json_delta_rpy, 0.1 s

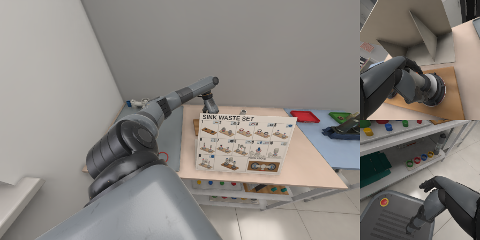R 191 -65 478, -37 37 -85, 90 -9 -43, 96, tips 17 -13 122, 29 106 123, 6 107 125, -18 107 121. L 570 403 906, 0 1 -100, 6 100 1, 50, tips 17 -13 124, 27 -80 125, 6 -80 125, -13 -40 59. Base. Head 54 46. Camera 99 65 1464, 41 56 -72, 81 -59 0

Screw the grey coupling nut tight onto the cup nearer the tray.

{"left": {"position": {"x": -1.1, "y": -0.1, "z": -0.4}, "rotation": {"roll": 0.0, "pitch": 0.2, "yaw": 10.9}, "grip": 0.59, "ring": {"ring_x": 0.0, "ring_y": 0.0, "ring_z": 1.2}}}
